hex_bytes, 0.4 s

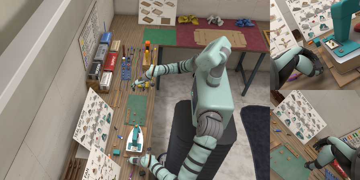R 9 1218 1113, 0 100 0, -100 0 9, 52, tips 13 7 105, 20 72 105, 5 72 106. L -26 1460 701, 3 93 38, 100 -1 -5, 25, tips 13 -20 104, 20 -57 106, 5 -57 105. Base. Camera 1487, -1 74 67, 100 1 0

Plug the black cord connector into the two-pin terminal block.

8008008008008008005B58008008008008008008008008008F97F95927BC97E891E12800800800800800800800800800800800800
